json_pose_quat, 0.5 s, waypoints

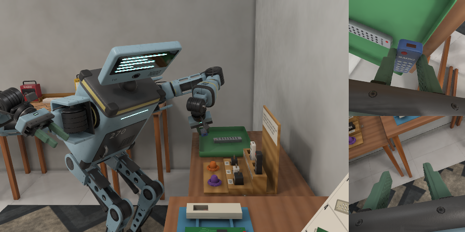R 336 -448 320, 73 32 -60, 40 -92 1, 50. L 371 309 117, -17 53 -83, -76 -60 -23, 32. Base. Camera 1185 -879 643, -62 73 -29, 77 63 -5
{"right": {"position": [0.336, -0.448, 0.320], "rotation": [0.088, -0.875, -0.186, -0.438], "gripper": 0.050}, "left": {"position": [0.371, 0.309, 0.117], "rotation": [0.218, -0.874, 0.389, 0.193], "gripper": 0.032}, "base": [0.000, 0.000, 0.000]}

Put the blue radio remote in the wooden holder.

{"right": {"position": [0.336, -0.449, 0.320]}, "left": {"position": [0.443, 0.213, 0.178], "rotation": [0.282, -0.945, 0.163, -0.027], "gripper": 0.021}}
